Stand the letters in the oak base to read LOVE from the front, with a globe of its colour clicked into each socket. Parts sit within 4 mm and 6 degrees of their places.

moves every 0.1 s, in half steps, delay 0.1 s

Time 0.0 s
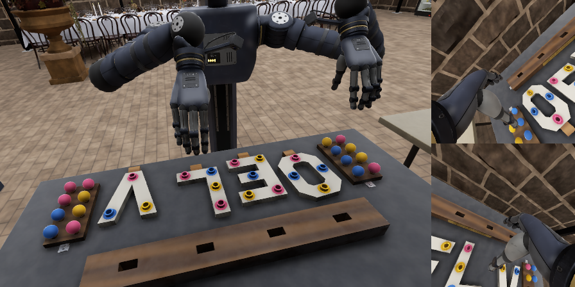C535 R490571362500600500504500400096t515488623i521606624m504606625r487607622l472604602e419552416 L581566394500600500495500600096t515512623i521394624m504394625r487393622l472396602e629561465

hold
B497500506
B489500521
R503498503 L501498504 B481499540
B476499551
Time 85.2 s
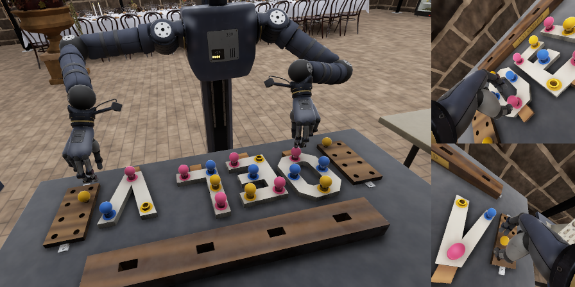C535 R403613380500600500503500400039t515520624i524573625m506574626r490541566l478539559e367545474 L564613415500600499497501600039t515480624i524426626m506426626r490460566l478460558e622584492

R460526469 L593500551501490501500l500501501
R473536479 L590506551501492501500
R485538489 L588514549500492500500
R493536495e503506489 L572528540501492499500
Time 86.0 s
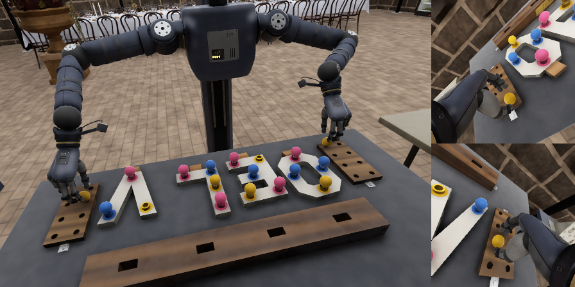C535 R393626372500600500502500400039t515520624i524573625m506574626r490541566l478539559e369552469 L596623432500600500486500599039t515480624i524426626m506426626r490460566l479461560e636565524

R499506501 L499520501
R500504500 L500510500
L500504500
hold
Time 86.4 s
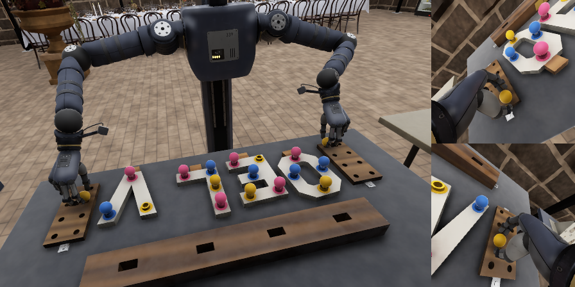C535 R393627372500600500502500400039t515520624i524573625m506574626r490541566l478539559e369552468 L596628432500600500486500599039t515480624i524426626m506426626r490460566l479461560e635567524

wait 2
Rt500505500i499495500m500494500 Lt500495500i500507500m500506500
R500502500499502499500
Rt500505500i500495500m500494500 Lt500495500m500506500
Rt500504499m500497499 L501498499i499503499m500503499
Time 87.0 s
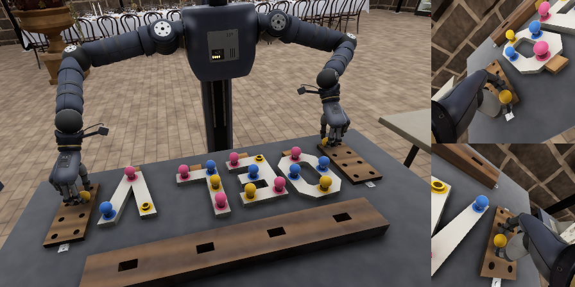C535 R393628372500600500502500400035t515522624i524571625m506572626r490541566l478539559e369552468 L596628432500600500486500599034t515478624i524430626m506429626r490460566l479461560e635567524

Rt501515496i499493498m500492497r500500498l501501499 Lt500489498i499507498m500506498r500499498l500499498
R499496501t502523493i498489497m500488495r500500497l501500497 L500496500t501483495i499509497m500508496r500500497l501500497
R500484503 L499480501i499508498m500507497l501500497
R500466500t501519494m499489496r500500497l501500497 L500460500t501487497m500506498r500500497l501499497
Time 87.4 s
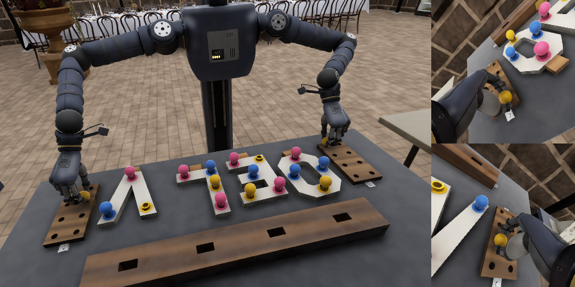C535 R393628372500600499501499400025t516527624i523566625m506567625r490541564l479539558e369552469 L596628432500600500486500599026t515474624i524434625m506434625r490460565l479461558e635567524

R500446500t500515496i499492498m499491497r500500497 L497434500500502500500t501488498i499507499r500500497l501500497
R504430499501498501500t500510498i500495499m499493498l501500498 L487418498r500500497l500500498e507472490
R526430495500496500500t500509498m500494498r500500497l500500498 L458430490500502500500t501489498i499506499m499505499r500500497l500500498
R551440491500496500500t500508498i500496499m500495498l500500498 L426454478500504500500t501492498i499504499m499504499r500500497l500500498
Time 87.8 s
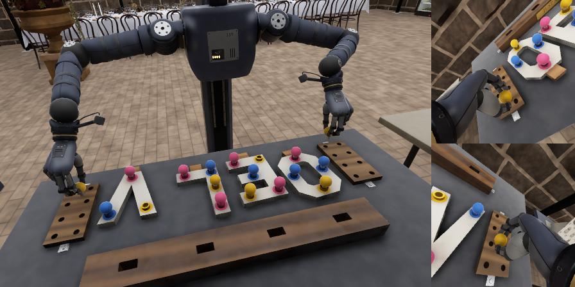C535 R393617372500600499502499400024t516527624i523566625m506567625r490540561l480539555e368549471 L595614432500600500487500599025t515475624i524435626m507434625r490460561l479461555e637562524

R573466488501496499500t500507499i500498500m500496499r499501497l500500498 L405478470t501494498m500503499r500499498l500499498
R586488484501494499500t500506499l500501498 L398494469500504500500t501495499i500503499m500502499
R591498484500494500500m500497499 L397500470t501496499i500502499r499498500l500499501
R591498484500496500500t500505499i499499499m500497499r500502499 L396500473500504500500t501496500m500501500r499499502l500500502
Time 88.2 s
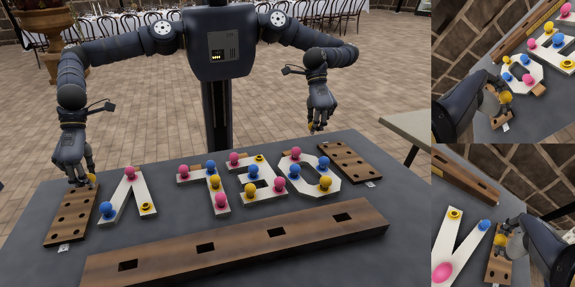C535 R406608370500600500505500400025t515526624i524566625m506567625r490541558l479539553e370552466 L578608427500600500489500599026t515475624i524434626m506434625r491460558l479460553e631576506

R590500485500496500500t499503499m500498499r500501500l500501501 L396500473
R590502485500496500500r500500501e535528449 L398500472500504500500t501493499i499503500m500502500e430536406
R590506485500496500500i500499500r500500502l500500502e538526449 L398502472e427526412
R583512487500496500500t500508499i500497500m500496499r500500501l500500501 L401504472500504500500t500495499e424522420
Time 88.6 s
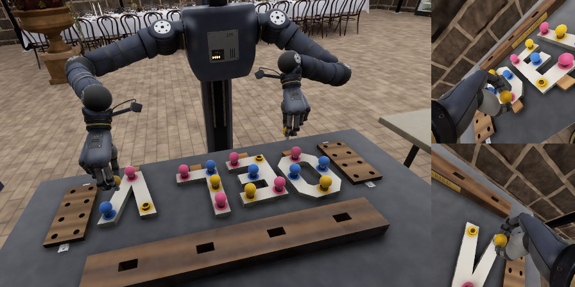C535 R428608366500600500508500400026t515526624i523567625m506567625r490542558l478541553e377559455 L553608420500600500492500600027t515475625i524434625m506433626r490459560l478460554e616587485

R563526491500496500500t501511497i500495499m500494498r500501499l500500499 L413518476t500497499i500503499m500502499e432522443
R538538495t501512497r500501498l500501498 L430532483500502500500r500500501l501500501
R518538499t501511498m500493498r500501498 L459540491t500497499i500502499m500501499r500500502
R506528500t500509498 L486538497499502501500t500497500l501501502
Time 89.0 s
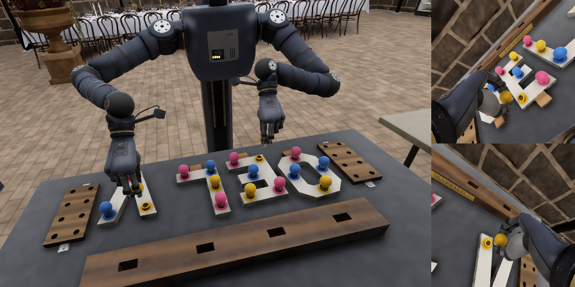C535 R442614363500600500511500401025t515527624i524566625m506567625r490543558l478541552e384565447 L534612415501600500494500600027t515476624i524434626m506434625r490459560l478460555e601592472

R501516501t500508498m500494498r500500499 L500526500t500495499
R501510501t500507498i499497499m500496499 L501514501t501491498i499504499m500503499r500500499l500500499
Rt500506499i500498500 L500506500r500500497
Ll500500498
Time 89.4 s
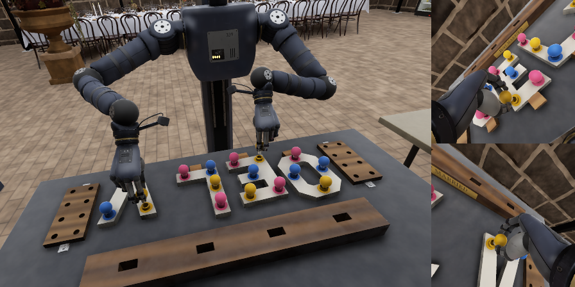C535 R443618364500600500511500401025t515526624i524566625m506567625r490543557l478542552e385567447 L532618415500600500495500600027t515475624i524434625m506433625r490459562l479460556e600594473

Rt501507499r500500501 Li500505499m500504499r500499497l500499498
Rt501506499 Ll500499498
Rt501505499m500497499l501499501 Lr500499498
Rt500504499i499499499r500499502l501499502 Lr500499498l500499498
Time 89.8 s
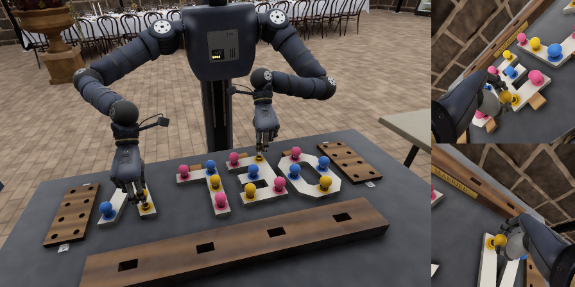C535 R443619363500600500511500401025t515526624i524566625m506567625r490543557l478542552e385567447 L532618415500600500495500600026t515475624i524434625m506433625r490459559l478459554e600595474

R500504500t500503500i499499500m500498500l501499502 L500504500t501493499i499504499m500503499
R500512500t500502500r500499503l500499503 L500514500l501500500
R500518500t500504499m500497499 L499520501503500500500t501494499r500500501
R500518500 L499518501i499503499
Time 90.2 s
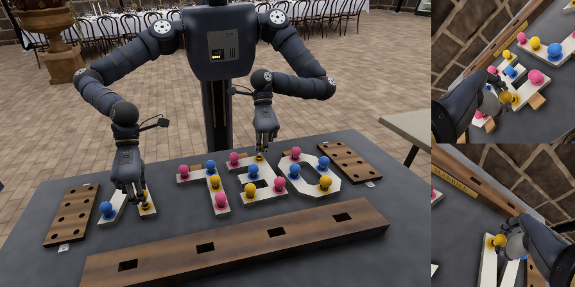C535 R443620363500600500511500401027t515526625i524567625m506567626r490542559l479540554e385567447 L532620415500600500495500600026t515475624i524434625m506433625r490457557l478458552e600595474

R500514500t500503499m500498499 L500514500500500500500t501495499m500502500l500501501
R500512500i500499500r500500501 L500510500r500501501l500501501
R501508501t500502500l501500501 L500508500t500495499r500501502l500501502
Rt500503499 Lm500502499
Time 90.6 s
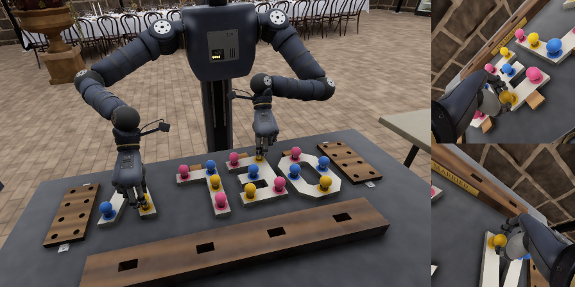C535 R443623363500600500511500401026t515526624i523566626m506567626r490541561l478540555e385569447 L531623415500600500495500600027t515475624i524434625m506433626r490458558l478459553e600596475

hold
Rr500499501
Ri500499499
R500502500500500503500t500513497i499494498m500493498 L501502501t502483495i499509498m500508497r500500501
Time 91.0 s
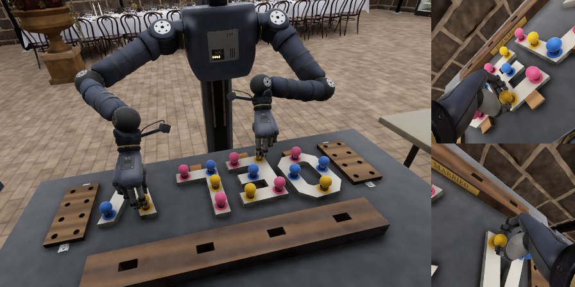C535 R443623363500600500511500401027t515526624i524566626m506567626r490541562l479540556e385569447 L531624415500600500495500600027t515475624i524434625m506433625r490459560l478460554e600596475

R500510500t502527492i498487496m500486495r500500499l500500499 L501508501t504467488i498517495m499515494r499500500
R500518500t504539483i497481493m499480491r500500497l500501498 L500516500499500501500t506454476i497525490m499523489r500499499l500499499
R499526501t505542480i497480492m499479490 L500524500r500499497l501499498
R499536501t506545477i497478491m499477489r500500497l500501498 L500532500t506456477
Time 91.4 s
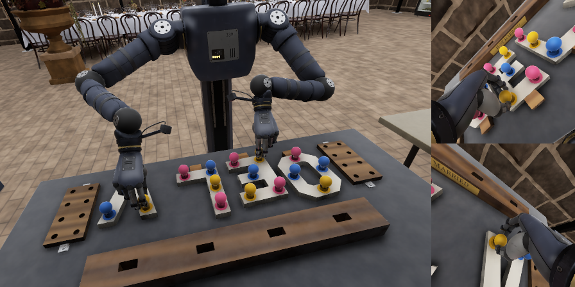C535 R443624363499600499511499401023t515527624i523565625m506566625r490541561l479540555e386569447 L531624415500600499495501600023t515473624i525435625m507434625r490459560l478460554e600597476

R497544500t506543478i498479492m499478490r500501497l500501498 L500538500t505458480i494522492m496522490r500499497l500499498
R497548500t505541479m499479490l500501498 L500542500t505462483i494520493m496520491
Rt505538482i498481493m499480491l500501498 Lt505466486i495517494m497518493
Rt504535485i498483494m501482492r499501498 Lt505470489i496516495m500517494l500500499
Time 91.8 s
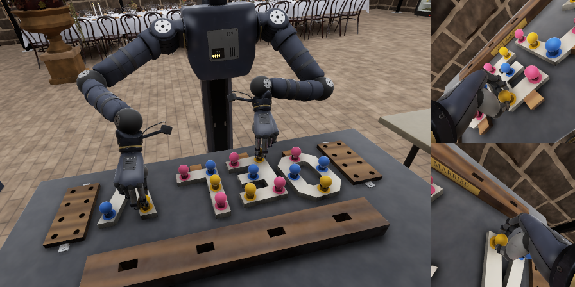C535 R443625363500600497511497401022t515528623i524565625m504566625r490541558l478541553e386570447 L531625415499600497495503600023t513472623i525436625m506433625r490457557l478458552e600597477

Rt504533487i498484495m501483493l500500499 Lt505471490m499516494
Rt504532487i498485495m501484493r499501499 Lt505472490i497515495
R499534499t503527491i498488496m500486495r500501499 L503530497t505477493i498513496m500513496
R499514499t502523493i498490497m499488496 L504512499t505480495i499511497m500512497
R499500499t502521494i498491498m500489497 L504500499e505492493
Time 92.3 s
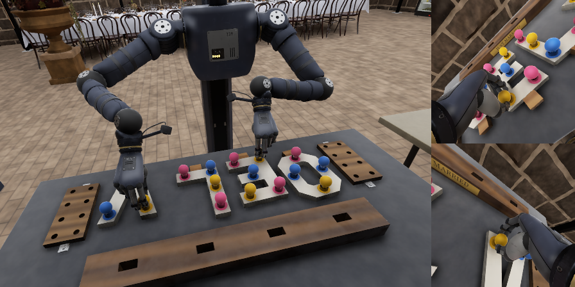C535 R443625363500600498511498401023t516528623i524565625m506566625r490542556l478542551e386570447 L531625415499600497495503600023t512472623i524435625m506433625r490457556l478458551e600598477

R497492500t502521494 L503492500t504480494
R499486501t501521494i499492498m500490497 L503488500t503481494i498510497m500510496
R500486500t501516496i499493498m499491497 L501486501t503483496i498508498m500509497
R500490500t500512497i499495498m500494497 L500490500t503485496
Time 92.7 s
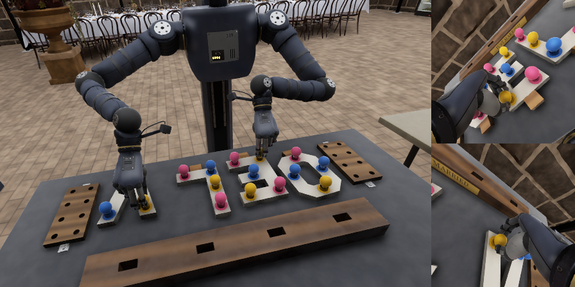C535 R443624363499600500511500401024t516527624i524565625m506567626r490543556l478542551e385569447 L531624415500600500495500600024t513473624i525436625m506433626r490457556l478458551e600596475

Rt500511498i499496499
Rt501511497m500494498 Li499508498m499508497
Rt501515496i499495499m500493498 L500498500t503486497i499507498
hold
R501504501t500508498i500497499m500496498 L500502500t502493499i499504499m500504499
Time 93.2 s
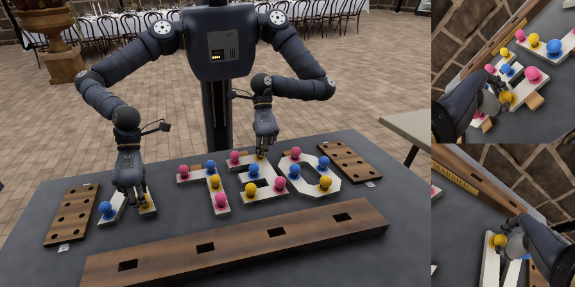C535 R443622363499600500511500401024t515527624i524565625m506567626r490543556l478542551e385569447 L531623415500600500495500600024t513474624i524435626m506433626r490457556l478458551e600596475

R501510501t500499500i500499500m500500499 L501510501t500500499i499500500m501500500
R500512500t500498500i500501500m500501500 L501512501t500501500i500498500m500498500
Rt500497500i500503500m500502500 Lt500502500i500497500m500497500
R499492501t500496500i500504500m500504500 L499492501t500503500i500496500m500496500
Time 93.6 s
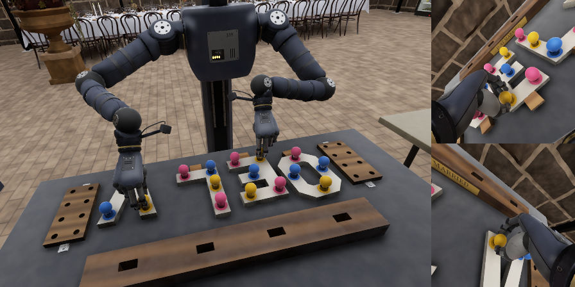C535 R443624363499600500511500401028t516525624i524567625m507568625r490543556l478542551e386570447 L532624415500600500495500600028t513476624i524434626m506432626r490457556l478458551e600596476

R499470501t500494500i500506500m500506500r500499502l500499501 L499472501t501506500i500492500m500494500r500501502l500501501
R500450500t500496500r500497503l500500503 L500452500t501504500r500502504l501503503
R500440500r500498506l501498504 L500438500t502502500r500501503l500501504
R500444500i500502500r500499504l501498506e496478496 L500442500m500500499r500501506l501501503
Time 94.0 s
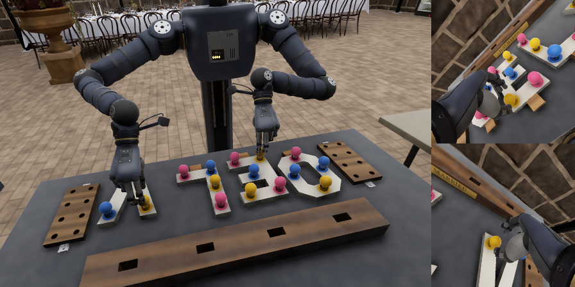C535 R443616363499600500511500401039t515520624i524573625m507574626r490541558l478541553e385568447 L531617415500600500495500600039t514480624i524426626m506426626r490459559l478460553e600595474

R500456500i500501500e496478496 L500456500r500501505l500499504
R500474500r500500502l501499504 L500472500r500501505l501501505
R500486500r500500502 L501486501r500500502
R500494500r500500502 L500492500r500500502
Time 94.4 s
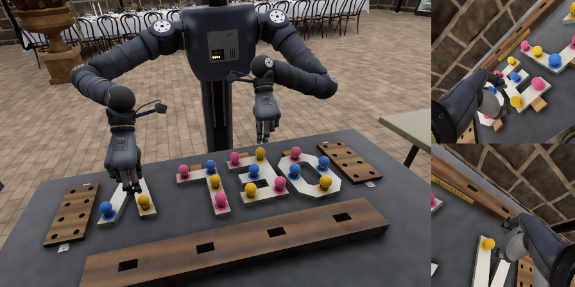C535 R443608363499600500511500401040t515519624i524574625m507574626r490540562l479539559e384564446 L531608415500600500495500600039t515480624i524426626m506426625r490460565l479461558e599591469

Rr500500502
Rr500500502 L500500500
Rr500500502
hold
Lt500501500i500499500
Lt500507501i499491501m500495501r500501505l500500501
Lt500519502i498480501m499484502r499499525l501502514
